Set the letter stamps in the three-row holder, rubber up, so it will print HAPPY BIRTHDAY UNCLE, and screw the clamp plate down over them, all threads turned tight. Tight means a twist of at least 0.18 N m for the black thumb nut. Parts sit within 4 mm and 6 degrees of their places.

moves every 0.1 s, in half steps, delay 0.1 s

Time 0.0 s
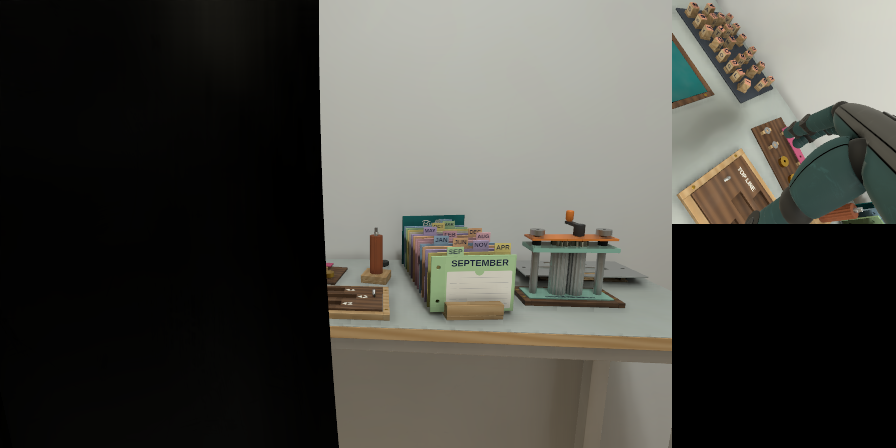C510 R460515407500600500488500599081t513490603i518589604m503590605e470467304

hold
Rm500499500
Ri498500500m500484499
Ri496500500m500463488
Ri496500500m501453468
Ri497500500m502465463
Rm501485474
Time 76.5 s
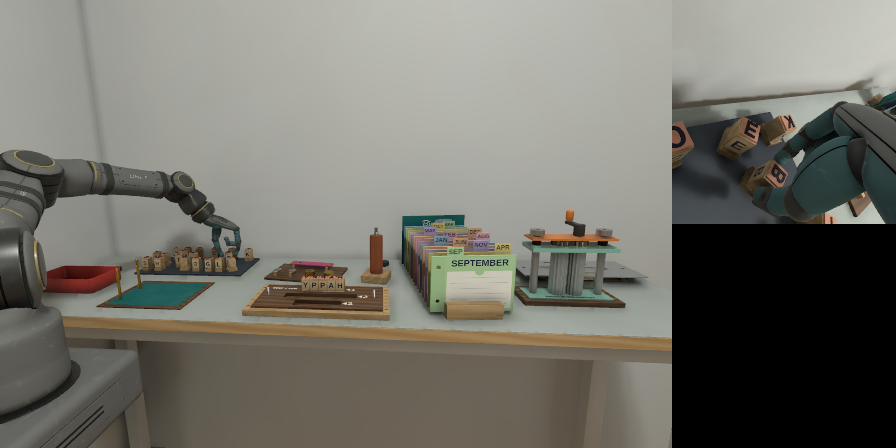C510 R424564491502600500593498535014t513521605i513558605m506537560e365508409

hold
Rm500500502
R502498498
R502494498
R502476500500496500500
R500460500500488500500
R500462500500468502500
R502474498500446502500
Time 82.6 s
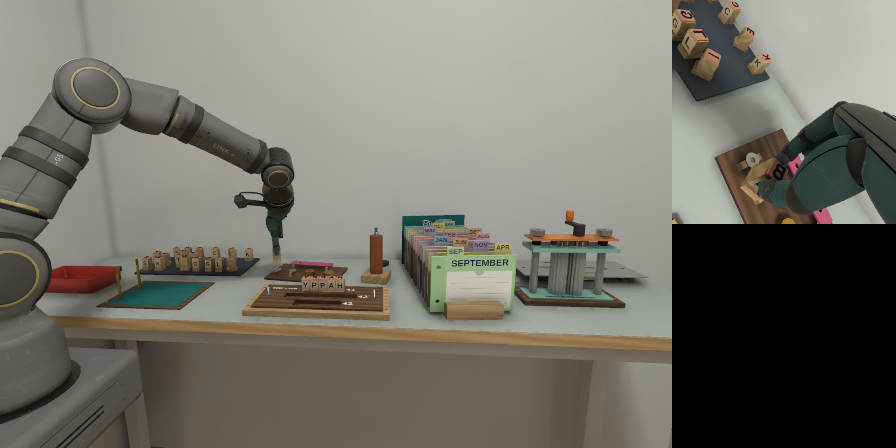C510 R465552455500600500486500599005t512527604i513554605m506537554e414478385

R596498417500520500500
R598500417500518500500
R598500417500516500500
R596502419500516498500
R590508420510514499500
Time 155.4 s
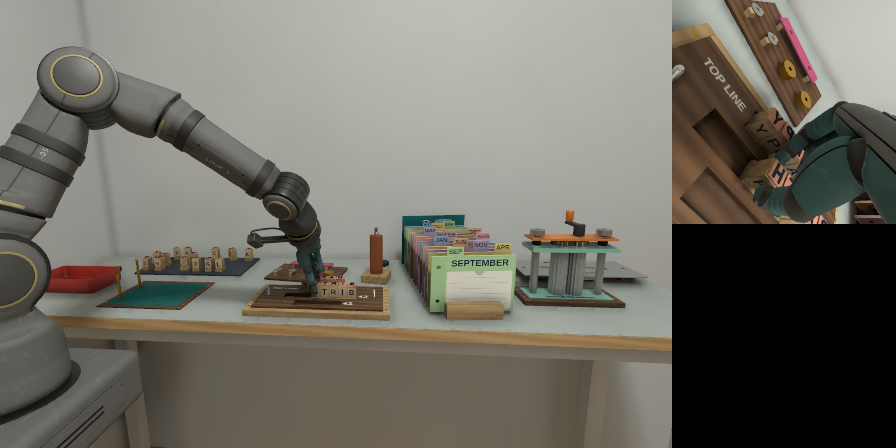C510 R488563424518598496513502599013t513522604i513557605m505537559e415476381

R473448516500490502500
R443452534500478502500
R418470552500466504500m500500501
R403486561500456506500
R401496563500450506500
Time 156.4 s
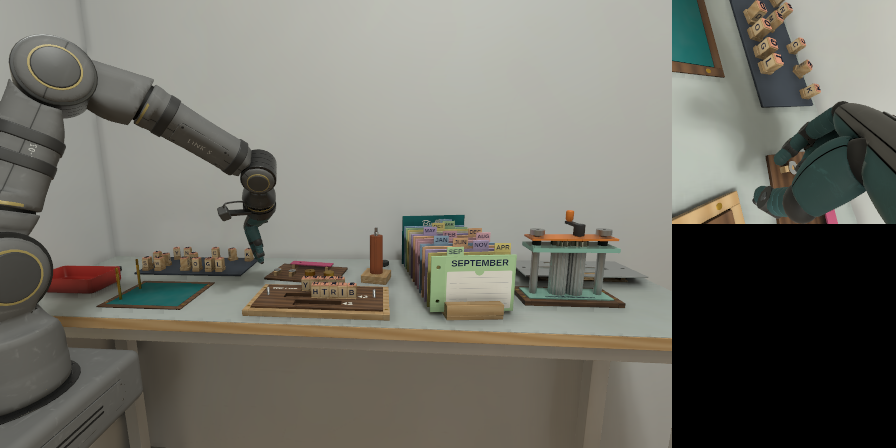C510 R453554445511599504452501588013t513521604i513558605m505536562e407473378

R401500565495432508500
R399500565496434506500
R399500565496434506500e492530558
R399500563496436506500
R399500563494438506500
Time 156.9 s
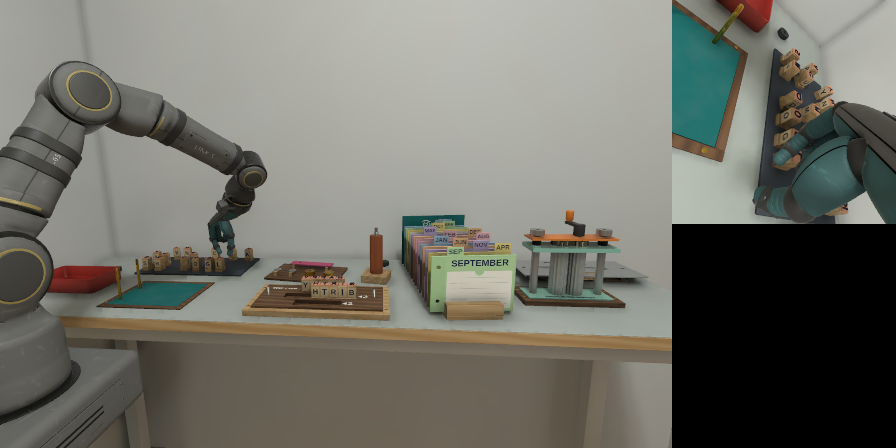C510 R429554460504600505414501550013t513521604i513558605m505536562e407478389

R399500563494442504500
R399500563496448502500
R399500565496452502500
R410506558498460502500
R429516545498470502500
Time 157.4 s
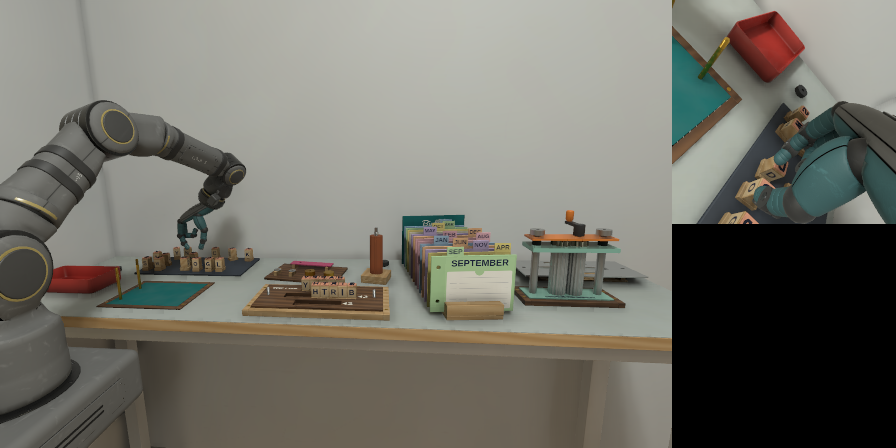C510 R406554475501600501400501508013t513521604i513558605m505536562e404489403

R454518529500482502500
hold
hold
R500500500500500500500
hold
hold
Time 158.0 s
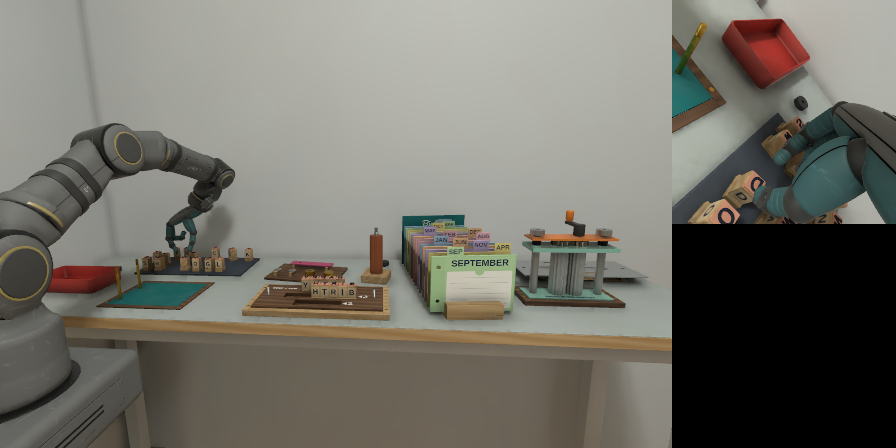C510 R398557480500600500400500497013t513521604i513558605m505536562e402497410

R502514500
R502530500
R502536500
R502532500
R502520500
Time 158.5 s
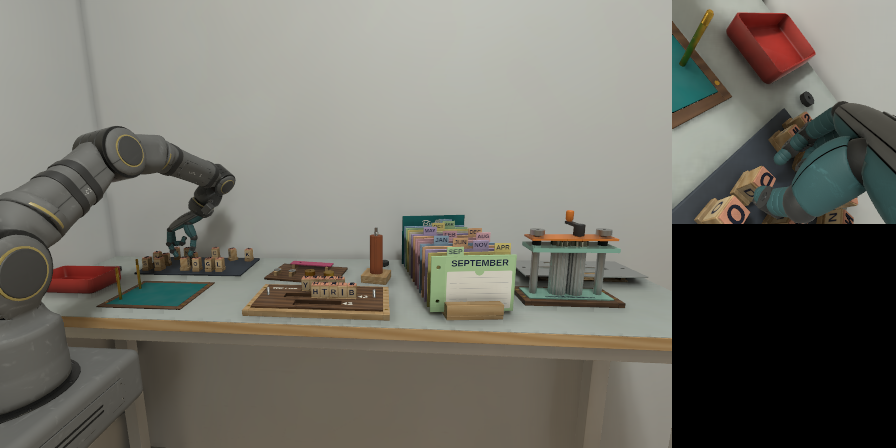C510 R398561480500600500400500497013t513521604i513558605m505536562e402498410

hold
hold
hold
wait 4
Rt500504500i500497500
R500498500
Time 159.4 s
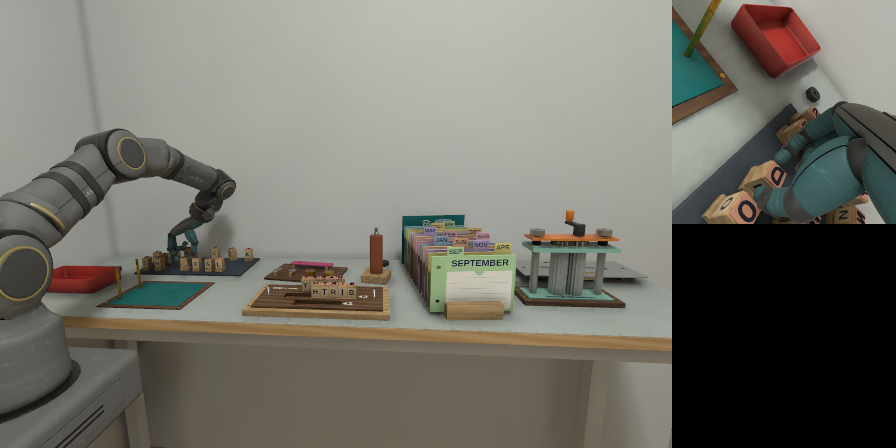C510 R398564480500600500400500497013t513521604i513558605m505536562e402499411

hold
Rt500503500i500497500
hold
Rt500503500i500497500
Rt500501500i500499500
Rt500504499i500495499m500500498
Rt500506498i500494498m500500497
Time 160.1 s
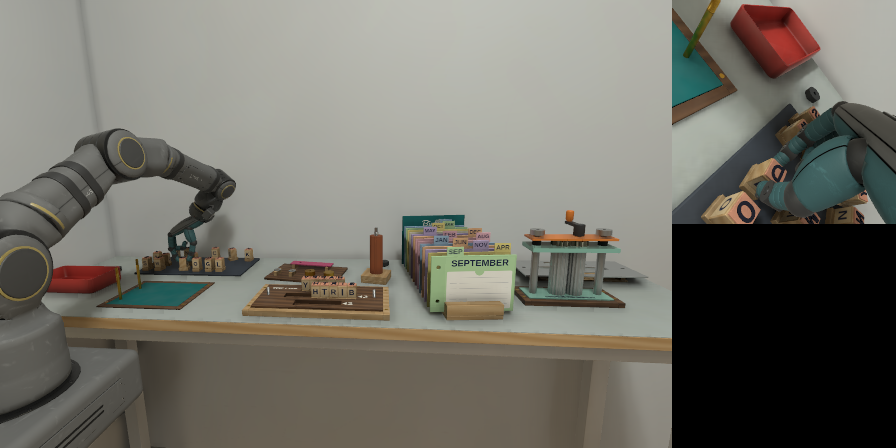C510 R398564480500600500400500497007t513526604i513554605m505536562e402499411

Rt500507498i501493498
Rm500500497
hold
Rm500500497
hold
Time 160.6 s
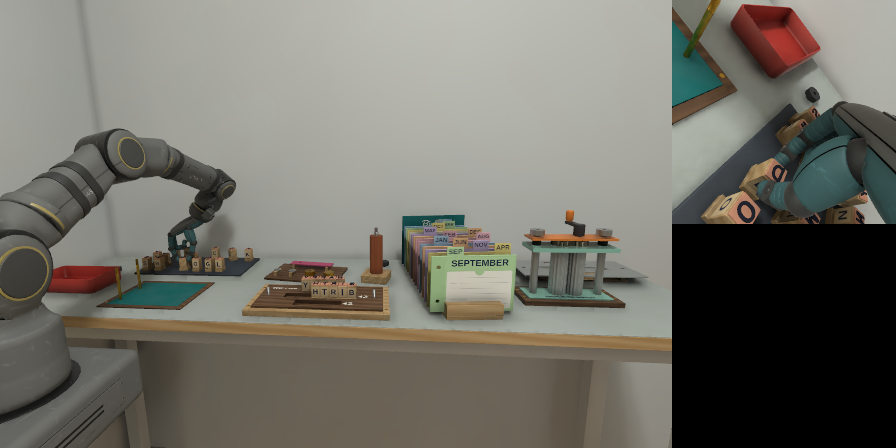C510 R398564480500600500400500497006t513526604i513553605m505536558e402499411

hold
R502470500m500500498
R506444496500502500500
R525430482500512500500
R551440465500526500500m500501499e503446460
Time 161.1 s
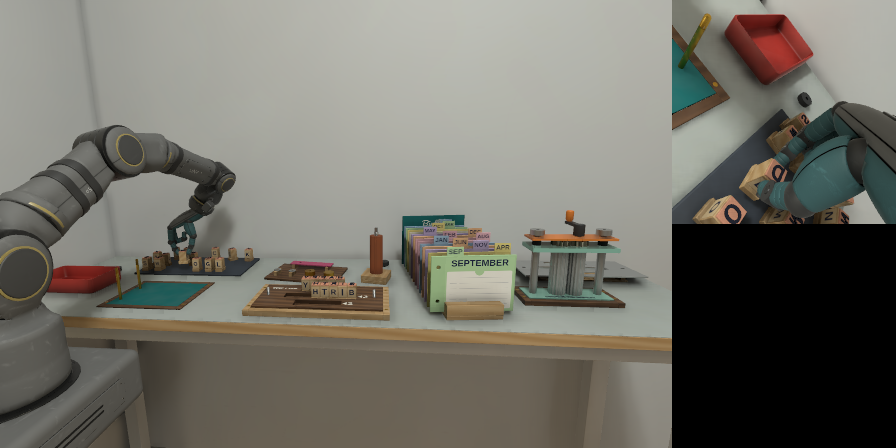C510 R398557479500600500400500498006t513526604i513553605m506536555e402498410

R578462447500538500500
R597482439500546500500
R605494431500552500500
R607498431500556500500
R605500429498560500500
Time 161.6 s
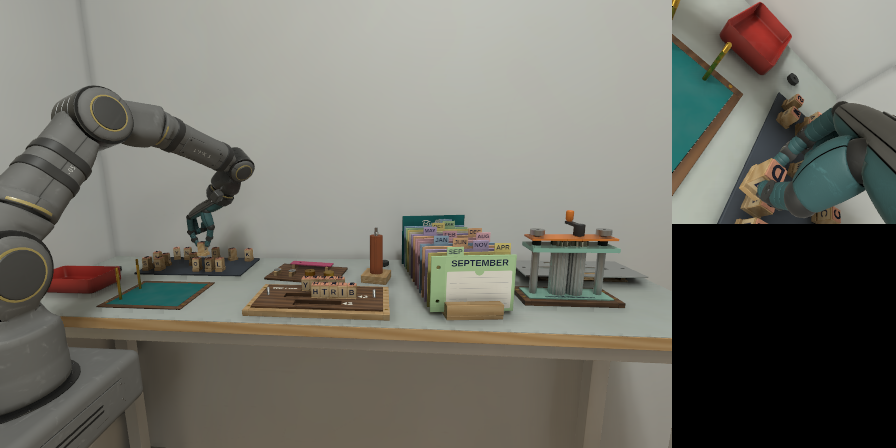C510 R418551467500600501405500532006t513526604i513553605m506537554e405484398

R605500431498564500500
R605500431498566500500
R605498431500568500500
R605500431500568500500
R605500429500568500500
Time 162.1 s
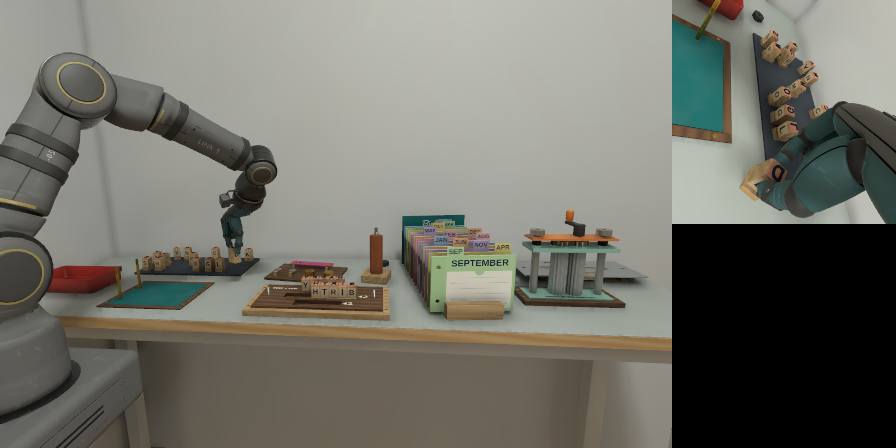C510 R442551451500600500434499575006t513526604i513553605m506537554e408476385

R605500429498566500500
R607498431498564500500
R607498431500560498500e509498489
R605500433502556498500
R601508433508552501500
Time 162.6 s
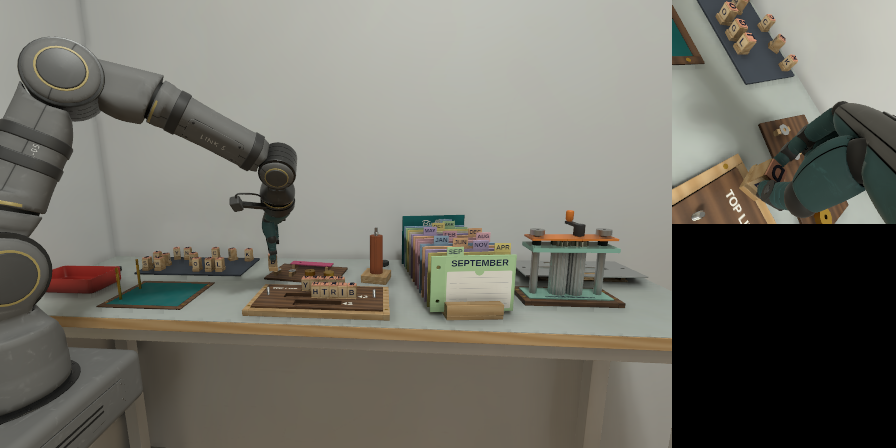C510 R467551434500600500480499598006t513526604i513553605m506537554e410474379

R595518437516546501500
R563538454524536500500
R530554476526524498500
R507544492520514497500
R500522500
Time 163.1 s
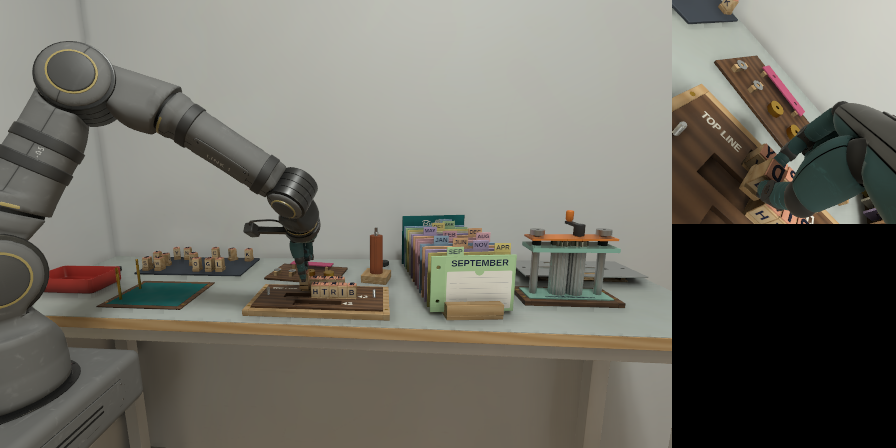C510 R482558424501599516510484598006t513526604i513553605m506537554e416476378

hold
R498500502
hold
hold
Rt502507498m500500499
hold
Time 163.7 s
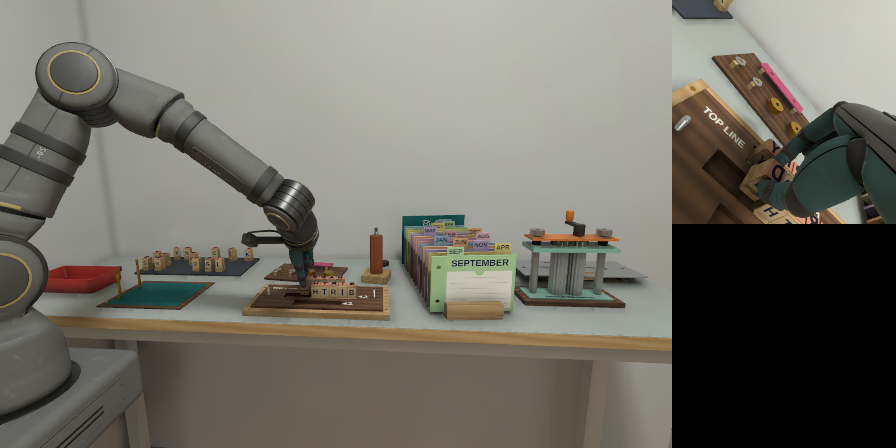C510 R482560424502598518511482598006t513527604i513553605m506537554e417476378

R500500502
hold
hold
R504502498500498498500
R508506495502496496500
R508508495
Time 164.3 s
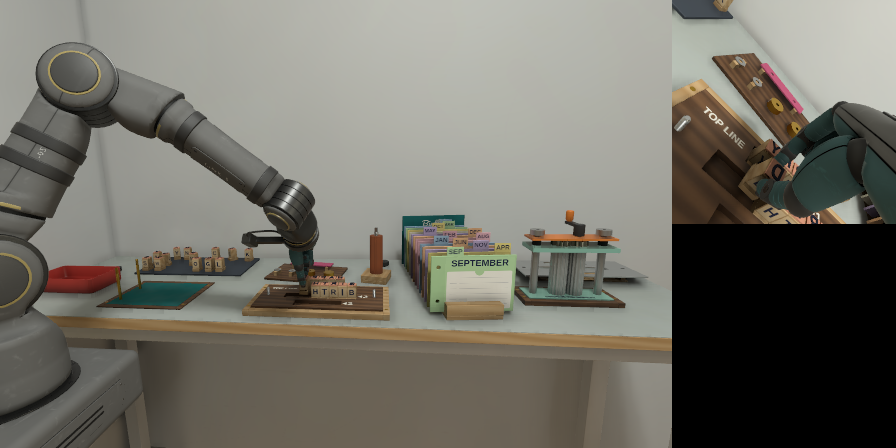C510 R482560424502598518511481598006t514527604i513553605m506537553e417476378

R506508494500498500500
R502506496496500500500t500506499
R502504496492500501500
R500504502484500501500
R502506506478500502500
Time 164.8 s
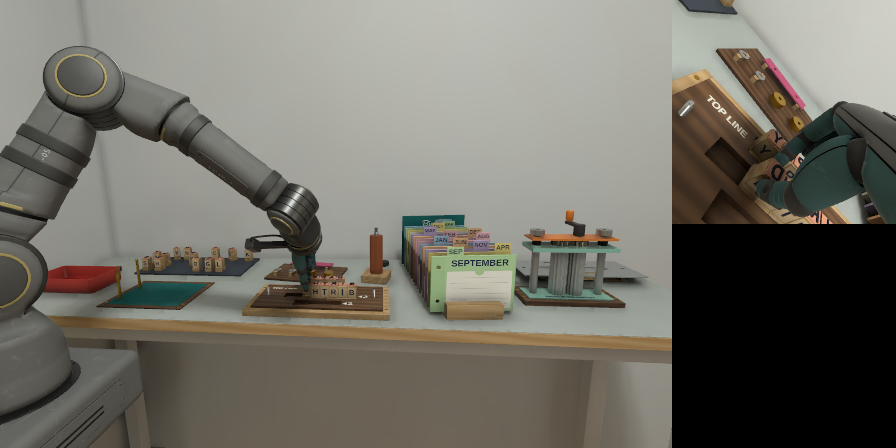C510 R484562423503598517509483598006t514526604i513553605m506537553e419477379

R501508510476500502500
R503508510480500503500
R501506508488500501500
hold
R500500502498500500500
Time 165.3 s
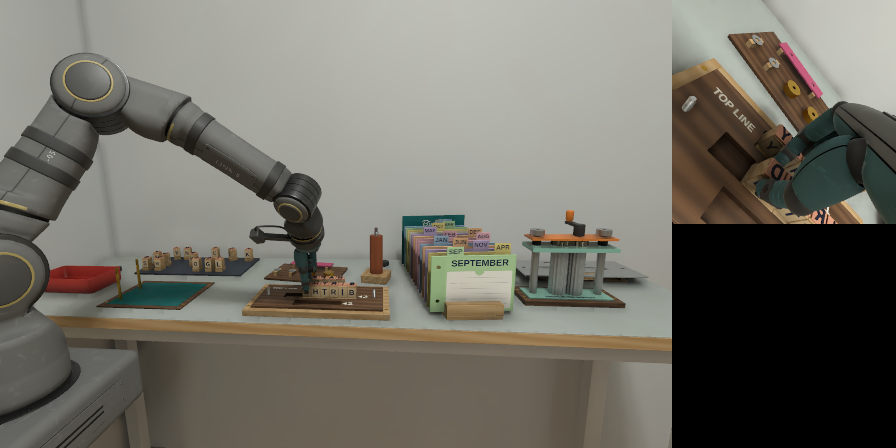C510 R484563424501600502509498600006t514527604i513553605m506537553e418478382

hold
hold
Rt499505499i500495499
Rt500502500i500498500
Rt500499500i500501500
Rt500499500i500501500
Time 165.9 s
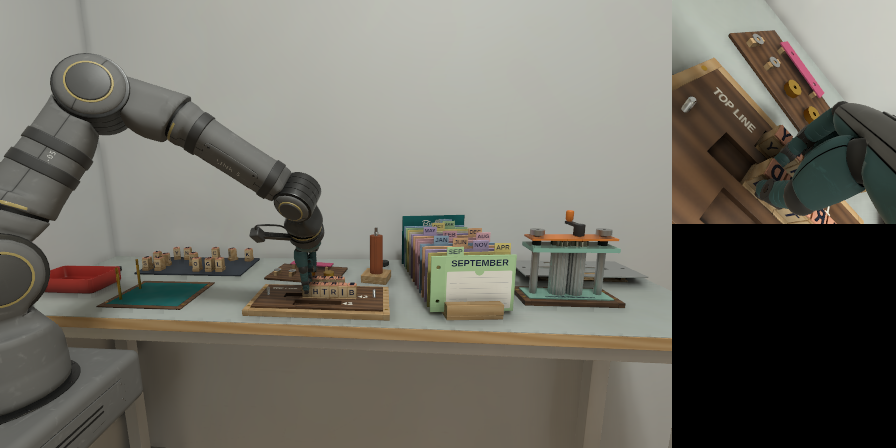C510 R484563424501600501509499600008t514525605i513554605m506537553e418478382

Rt500498500i500502500
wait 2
Rt500498500m500499504
Rm500499506
Ri500501500m500499506
Rt500499500m500500502
R500500500m500500502
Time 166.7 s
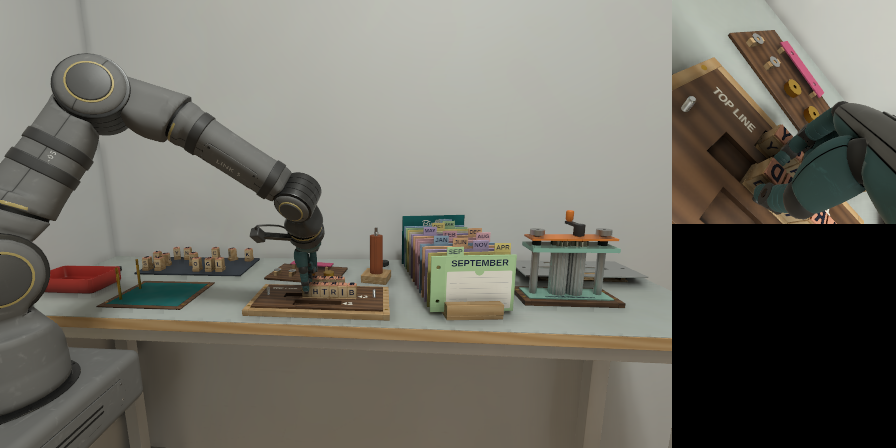C510 R484563424501600501509499600011t513523605i513556605m506536558e418478382

Rm500500502
R500498500
R500494502m500500502
R496472504
R485450509500496500500m500501501
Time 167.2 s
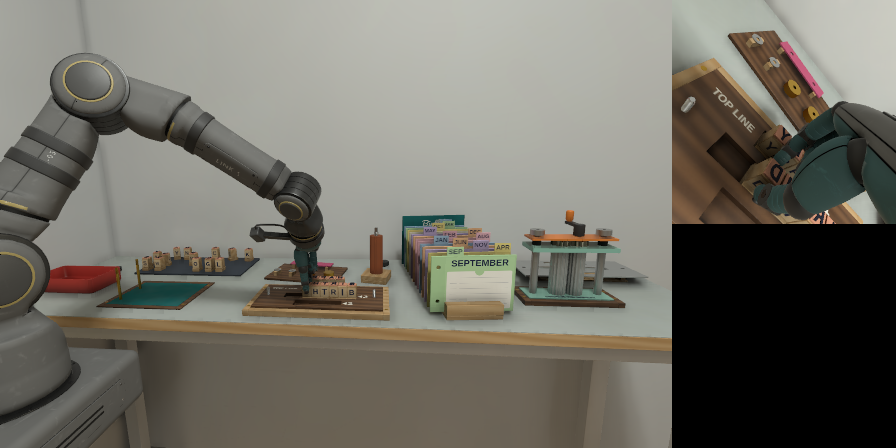C510 R484563424501600501509499600012t513522605i513557605m506536561e418478382

R456448527500488498500
R427462547500478496500
R405480563500470496500
R399492567500464496500
R397498567500460494500
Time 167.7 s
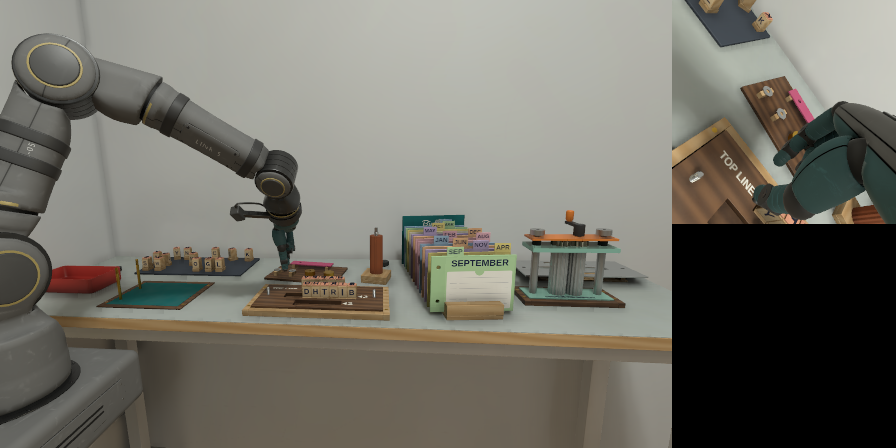C510 R470554433503600501495499600012t513522605i513557605m506537562e410473378

R397500565500456494500
R397500567500452494500
R397500567500450494500
R395500567502448494500
R395500565504448494500
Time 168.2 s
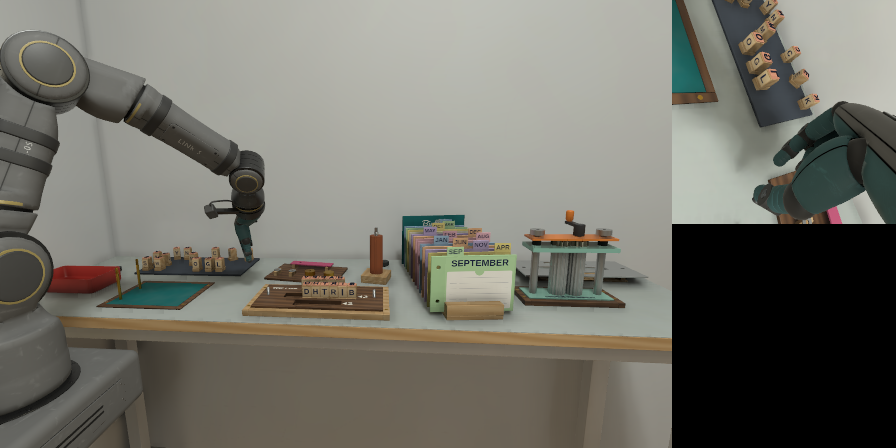C510 R446554449508600504459500591012t513522605i513557605m506537562e405472377

R397500565504446494500
R397500567506446494500
R397500567506446494500e483514539
R397500565506446494500
R399500565506446494500
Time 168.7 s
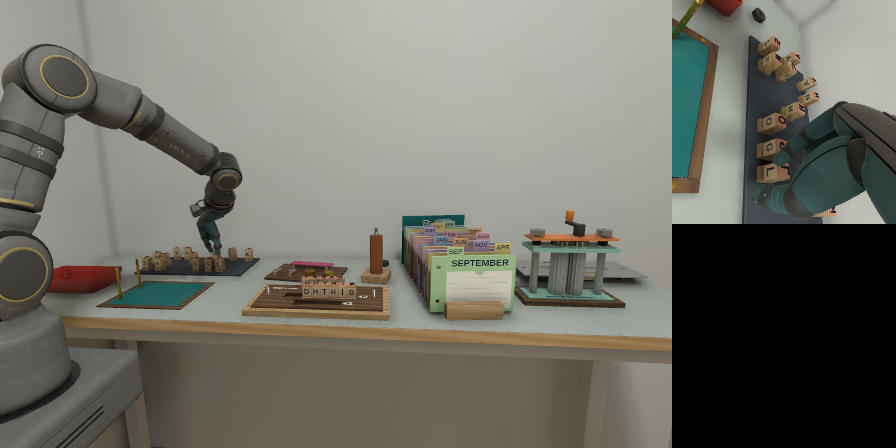C510 R422554464510599511424500565012t513522605i513557605m506537562e402474383

R399500565506448496500
R399500565508450499500
R399500565508452499500
R397500565508456499500
R397500565506458498500
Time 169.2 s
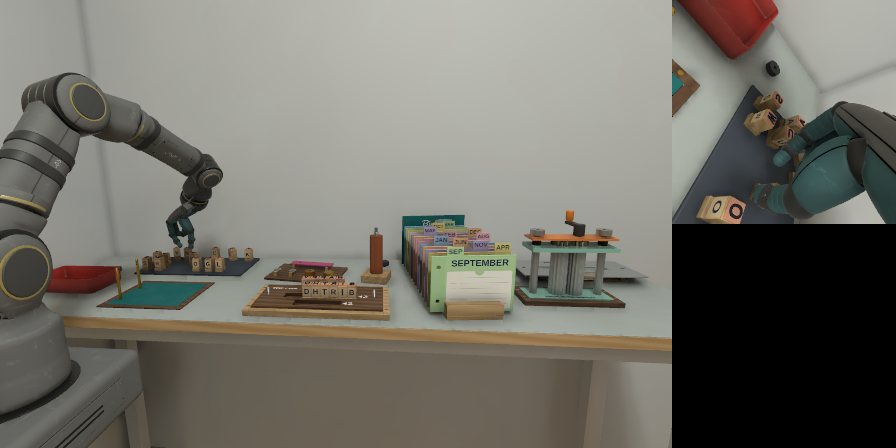C510 R398554479506598520404500529012t513522605i513557605m506537562e398480394

R399500563506462498500
R403500563506466500500
R416504554506474500500
R435510542504482500500
R462508523502490500500
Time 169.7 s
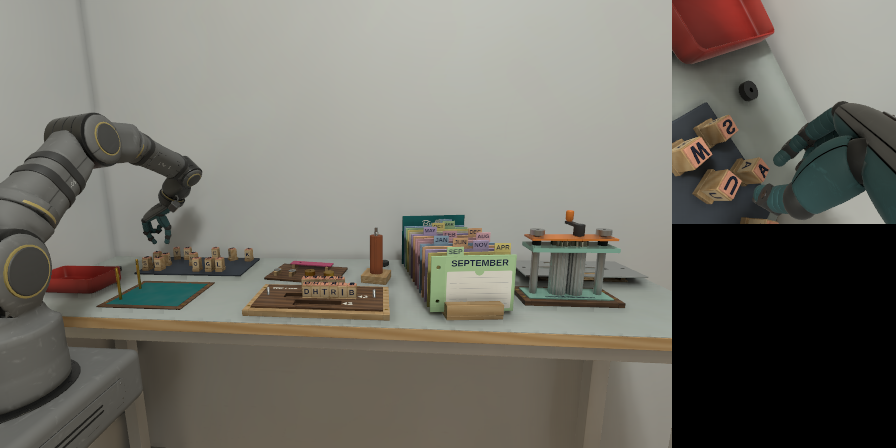C510 R375555493501597525400500502012t513522605i513557605m506537562e394492407

R485502511
hold
hold
hold
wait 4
R502520500t500499500i500501500
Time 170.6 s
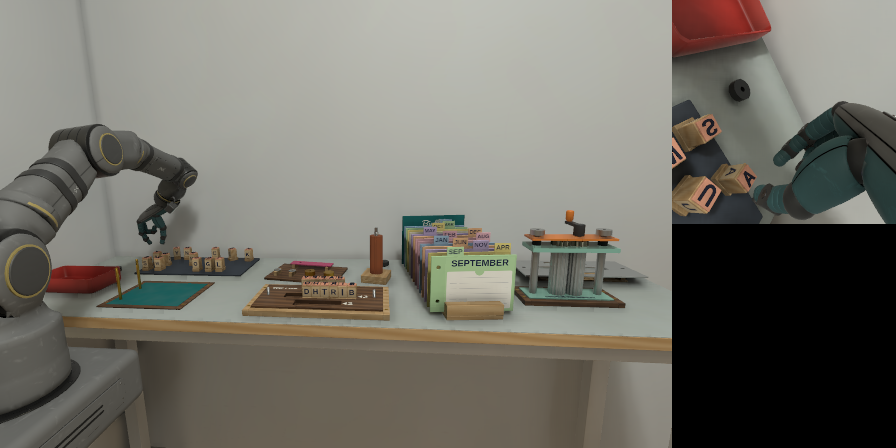C510 R372555496500597525400500499012t513522605i513557605m506537562e393496410

R502538500502498500500e496510506
R502546500e495512508
R502538500e496510506
R502524498
hold
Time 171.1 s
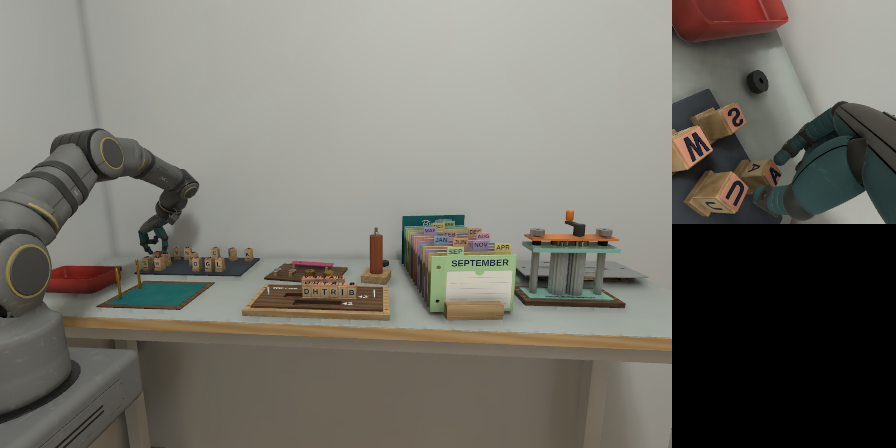C510 R372563496500597526400500498013t513521605i513558605m506537562e392498411

hold
hold
Rt500504500i500497500
Rt500506500i500495500
Ri500495500
Rt499505500i500495500
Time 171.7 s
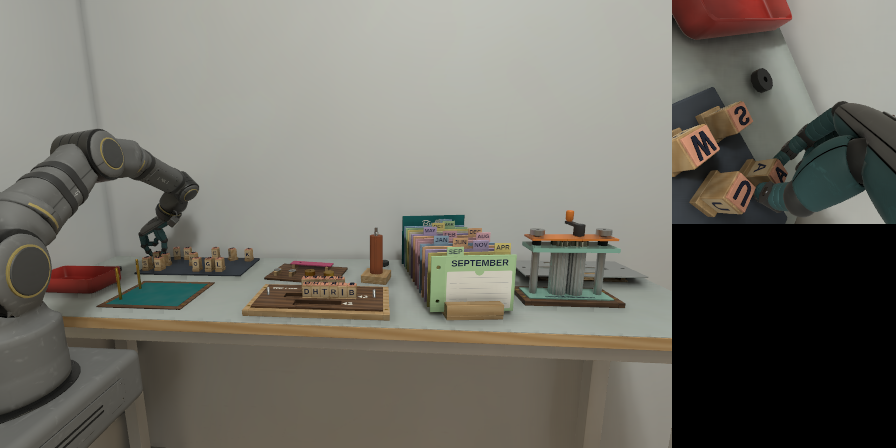C510 R372564495500597526400500498008t513525605i513555606m506537562e392499411

Rt500502499i500498499
Rt500506498i500494498m500500499
Rt501508497i501492497m500500497
Ri501493498
Ri501493498m500500497
Rm500500497
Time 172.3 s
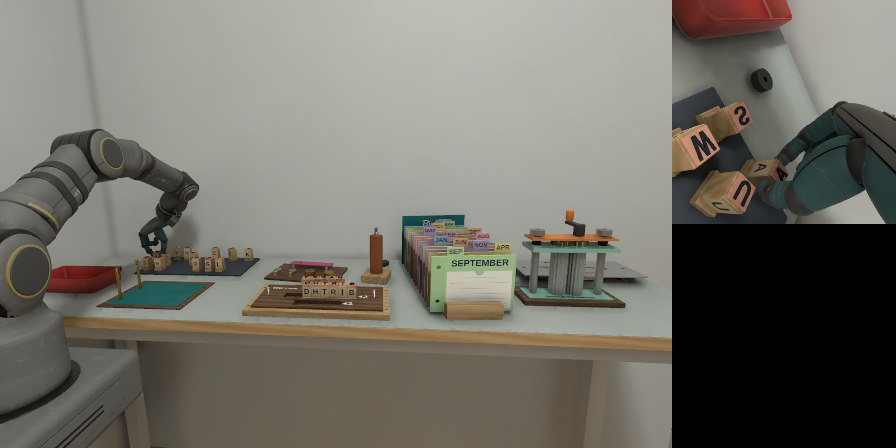C510 R372564495500597526400500498006t513527604i513553605m506537560e392499411

hold
hold
R502474500m500500497
R504450498500504500500
R514438495500520500500
R523442492500540500500
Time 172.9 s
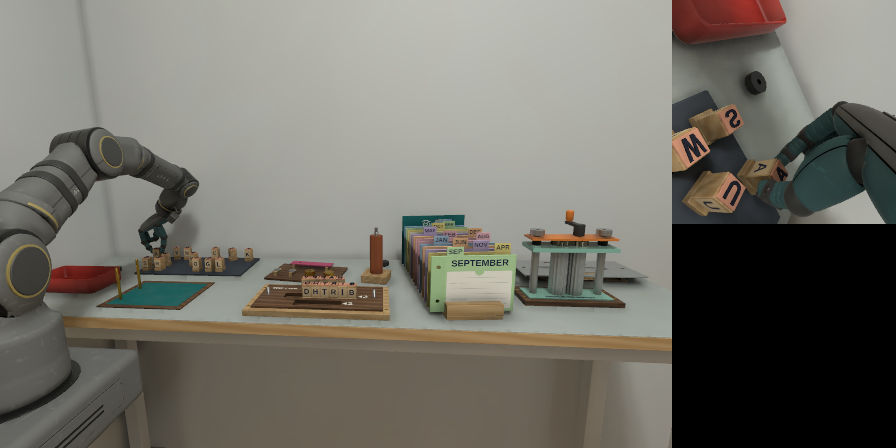C510 R373560495500597526400500499006t513527604i513553605m506537555e392497410

R527458488500558500500
R527476488500570500500
R525490490500576500500
R525496492500578500500
R523498492500578500500
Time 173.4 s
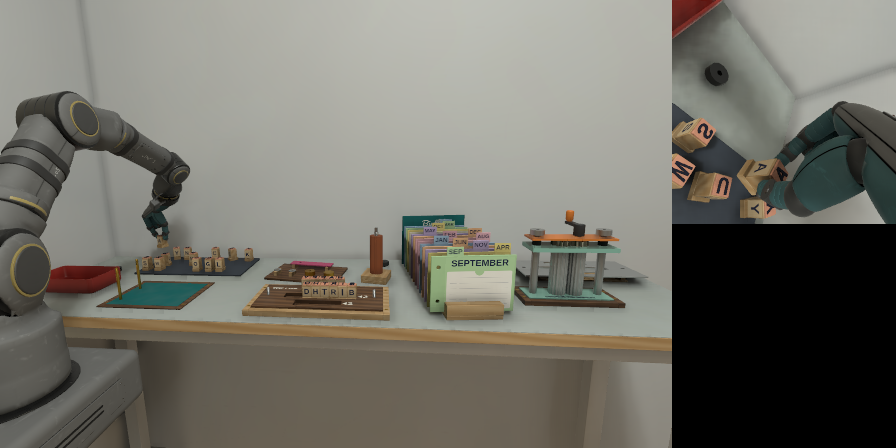C510 R378552493511597523410500543006t513527604i513553605m506537554e389484399

R521498491500578500500
R521500491500578500500
R519500493500578500500e434498475
R521502493500578500500
R518502495500578500500
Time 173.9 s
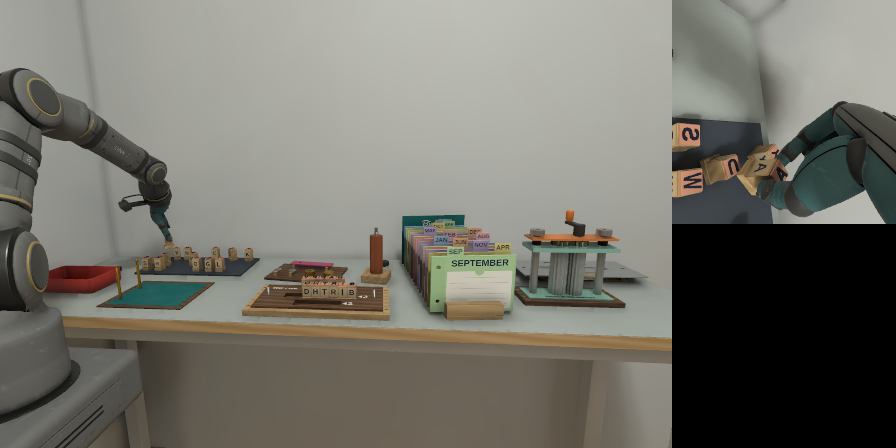C510 R384552491523597512452500588006t513527604i513553605m506537554e380479391

R520504495500580498500
R520506495500580498500
R520510495500580498500
R518514495500578498500
R514522497500578500500
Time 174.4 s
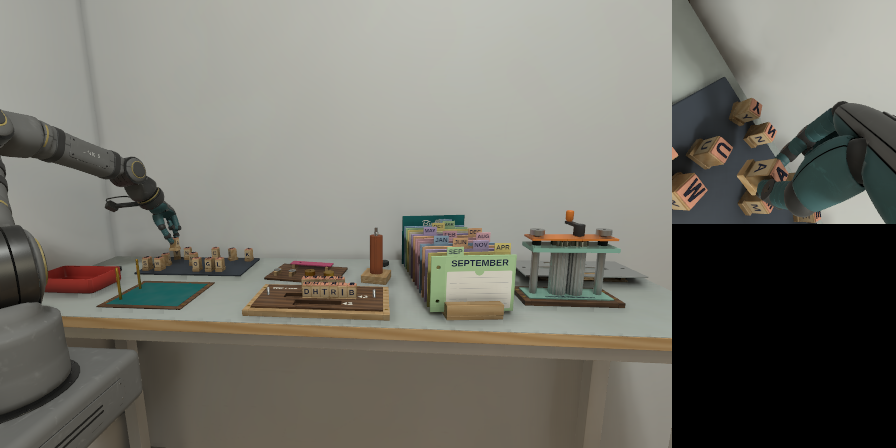C510 R388553489525597496514501599006t513527604i513553605m506537554e360488390

R512530499500574500500
R508540499500556500500
R506544500500534498500e484554523
R504532500e491532511
Re496514504
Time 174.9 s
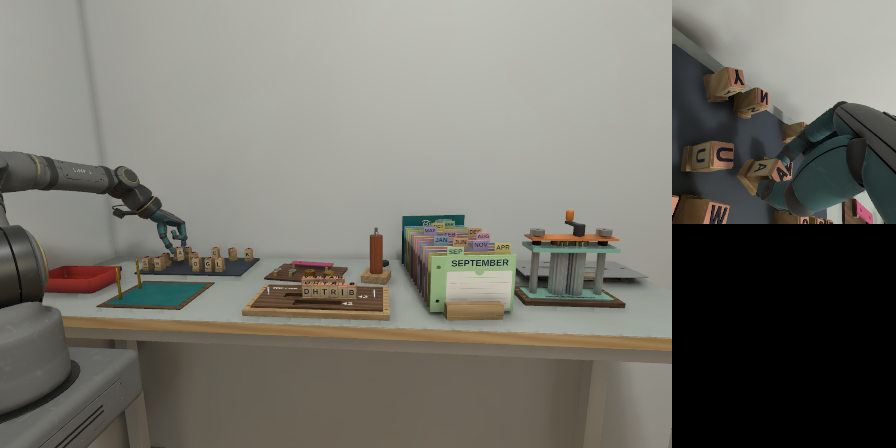C510 R390561488521596484560500580006t513527604i513553605m506537554e351505397

hold
hold
R502502500
R502506500502500500500
R502508500
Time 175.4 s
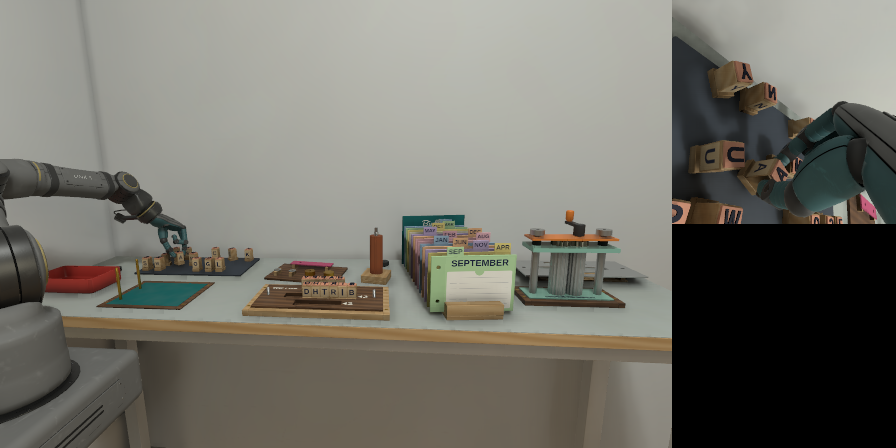C510 R390563488521596484561500579006t513527604i513553605m506537554e350507397

R500508500502498498500
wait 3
Rt500505499i501495499m500501499
Rt500502500i500498500m500500499
Rt500499500i500501500m500499500
Rt500499500i500501500m500499501
Rt500498500i500502500
Rt500498500i500502500
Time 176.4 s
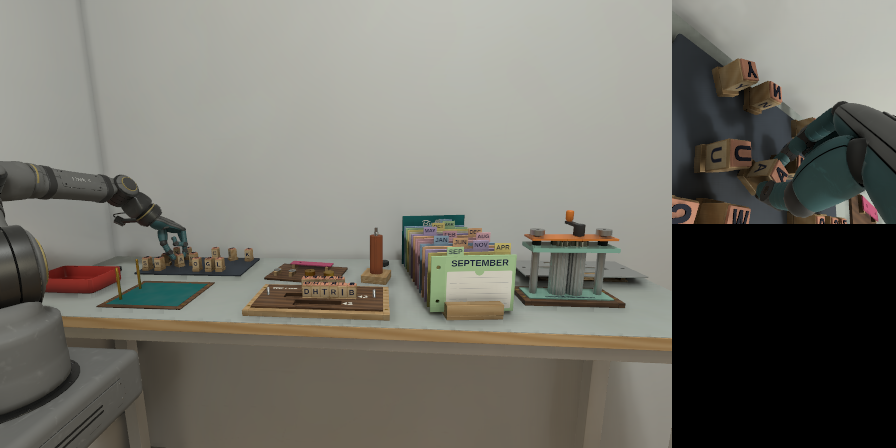C510 R390564488522596485560499580008t513525604i513555605m506537554e350507397

Rt500498500i500502500
Rt500497500m500500503
Ri500501500m500500505
Ri500501500m499500505
Rt500499500m499500504
hold
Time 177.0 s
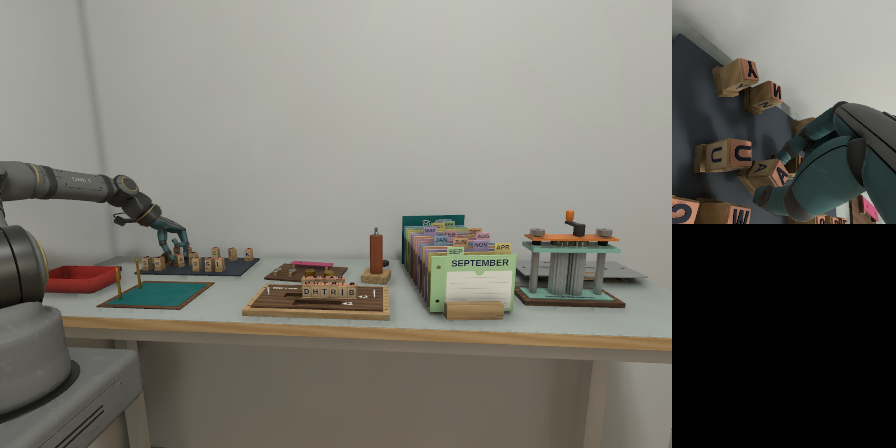C510 R390564488522596485560499580013t513522604i513558605m505536559e350507397

Rm500500502
R502498498
R502494498
R502476500500496500500
R502460500502490502500
R502460498504468506500
R502472496503448508500
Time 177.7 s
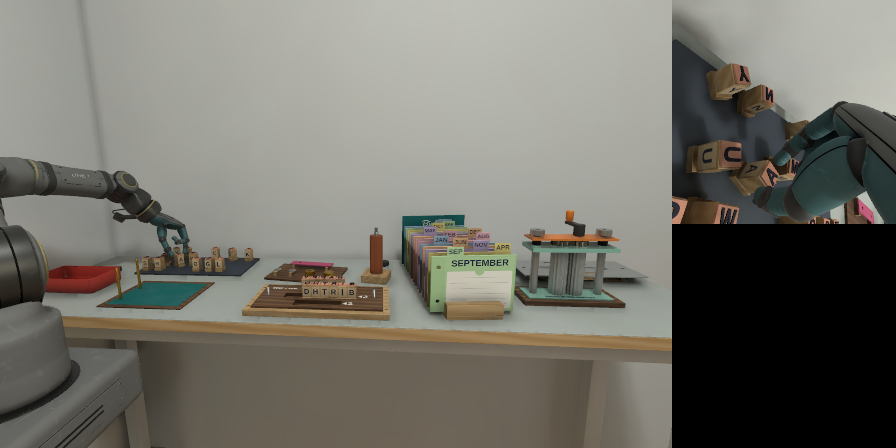C510 R390561488522596486558499581013t513521604i513558605m505536562e350505396

R502482496503432510500
R504488498503428512500
R504490498501428514500
R504488498501428514500e615432492
R504486498499428512500e610452500
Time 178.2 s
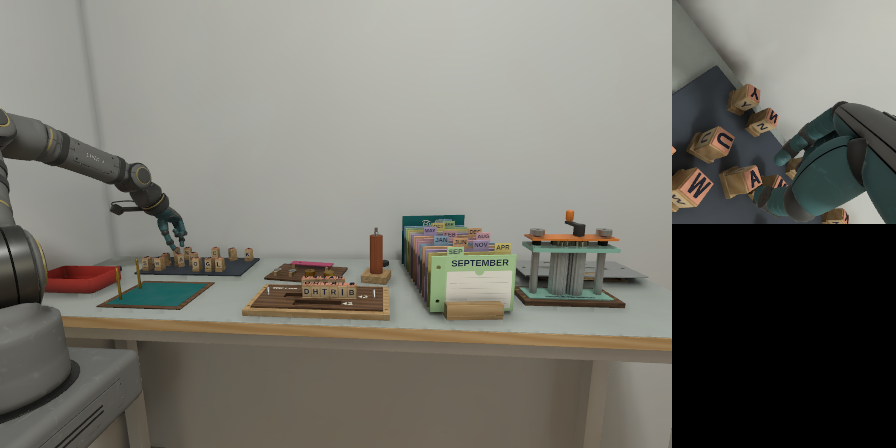C510 R390557488517598498513500599013t513521604i513558605m505536562e365485390

R504486500499428512500e600472507
R504490500497428512500e585490518
R504496500495426514500e568508529
R504504500493426514500
R504510500493428512500
